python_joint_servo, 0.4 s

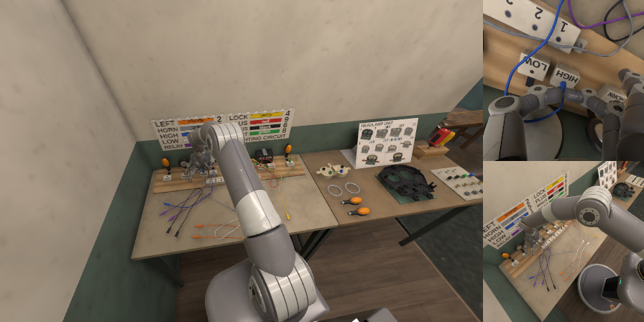R joints 2 62 8 67 -23 50 -102, 790 33 63, 15 1 -99, -12 99 -1, 0, tips 0 -13 158, 30 95 176, 0 11 160, -30 100 175. Torso joints 868. Base. Camera 11 123 890, 64 -29 -71, -41 -91 0
arm.servo_j([0.036, 1.087, 0.144, 1.167, -0.403, 0.871, -1.779])
arm.gripper.move(0.000)
arm.move_thumb(0.000, -0.013, 0.158)
arm.move_index(0.030, 0.095, 0.176)
arm.move_middle(0.000, 0.011, 0.160)
arm.move_ring(-0.030, 0.100, 0.175)
torso.move(0.868)
base.move(0.000, 0.000, 0.000)

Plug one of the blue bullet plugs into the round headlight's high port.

arm.servo_j([0.037, 1.097, 0.146, 1.150, -0.406, 0.894, -1.789])
arm.move_thumb(0.000, 0.003, 0.147)
arm.move_middle(0.000, -0.015, 0.142)
arm.move_ring(-0.030, 0.099, 0.175)
